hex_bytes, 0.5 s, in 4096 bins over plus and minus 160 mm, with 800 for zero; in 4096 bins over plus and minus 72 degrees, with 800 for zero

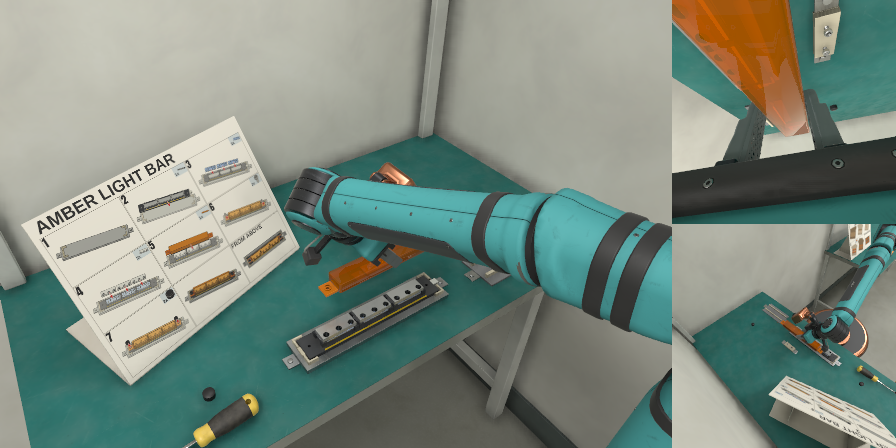R 87 635 703, 52 78 34, -55 0 84, 38. Camera 732, 0 63 78, 100 1 0

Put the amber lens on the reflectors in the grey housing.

AB264B79880080380AFFF
